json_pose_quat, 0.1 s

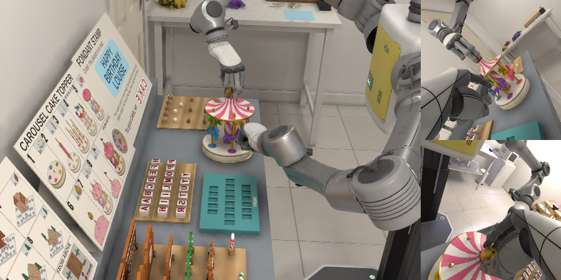R 525 -70 1107, 0 -1 -100, -54 84 -1, 20, tips 15 31 134, 25 66 135, 7 68 135, -11 47 60. L 479 118 1010, 29 -34 -89, -28 86 -42, 0, tips 27 -85 102, 31 -119 131, 5 -44 70, -10 -41 63. Base. Camera 560 1314 1768, 1 -86 -51, -100 -3 3
{"right": {"position": [0.525, -0.070, 1.107], "rotation": [0.003, 0.280, -0.960, 0.007], "gripper": 0.020, "thumb": [0.015, 0.031, 0.134], "index": [0.025, 0.066, 0.135], "middle": [0.007, 0.068, 0.135], "ring": [-0.011, 0.047, 0.060]}, "left": {"position": [0.479, 0.118, 1.010], "rotation": [0.118, -0.173, 0.957, -0.201], "gripper": 0.000, "thumb": [0.027, -0.085, 0.102], "index": [0.031, -0.119, 0.131], "middle": [0.005, -0.044, 0.070], "ring": [-0.010, -0.041, 0.063]}, "base": [0.000, 0.000, 0.000]}

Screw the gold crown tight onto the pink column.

{"right": {"position": [0.525, -0.070, 1.108], "rotation": [0.002, 0.031, -1.000, 0.001], "gripper": 0.005, "thumb": [0.015, 0.042, 0.132], "index": [0.025, 0.063, 0.134], "middle": [0.006, 0.065, 0.134]}, "left": {"middle": [0.005, -0.043, 0.070]}}
